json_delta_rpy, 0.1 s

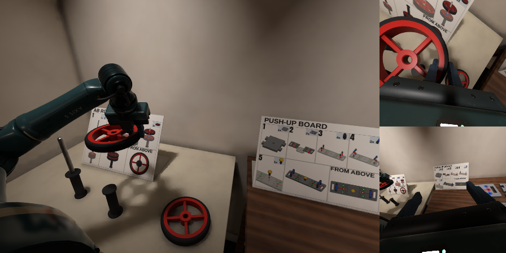R 273 -303 474, 85 47 -22, 49 -87 2, 110. L 421 463 290, 36 24 -90, 57 -82 1, 24. Base. Head 33 25. Camera 107 50 544, 76 49 -42, 54 -84 0

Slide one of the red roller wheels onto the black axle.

{"left": {"position": {"x": -12.0, "y": 20.5, "z": 3.7}, "rotation": {"roll": 0.0, "pitch": 0.1, "yaw": 1.6}, "grip": 0.00}}
